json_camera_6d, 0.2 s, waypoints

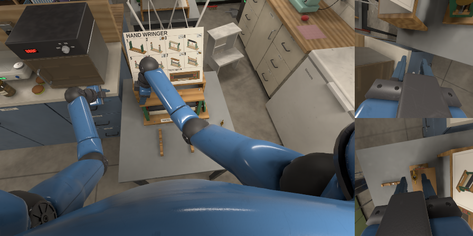R -181 -100 819, -31 46 83, -15 -89 44, 40. L -390 -125 892, 18 -14 97, 15 98 12, 39. Base. Head -7 62. Camera 930, 0 -47 -88
{"right": {"position": [-0.181, -0.100, 0.819], "rotation": [-0.940, -0.015, -0.341, -0.146, -0.886, 0.441], "gripper": 0.040}, "left": {"position": [-0.390, -0.125, 0.892], "rotation": [0.972, -0.123, -0.201, 0.148, 0.982, 0.117], "gripper": 0.039}, "base": [0.000, 0.000, 0.000], "head": [-0.120, 1.077]}

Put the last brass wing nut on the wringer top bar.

{"right": {"position": [-0.156, -0.097, 0.809], "rotation": [-0.936, 0.064, -0.345, -0.190, -0.920, 0.344], "gripper": 0.040}, "left": {"position": [-0.389, -0.125, 0.891], "rotation": [0.972, -0.122, -0.201, 0.148, 0.982, 0.117], "gripper": 0.039}, "base": [0.000, 0.000, 0.000], "head": [-0.119, 1.077]}
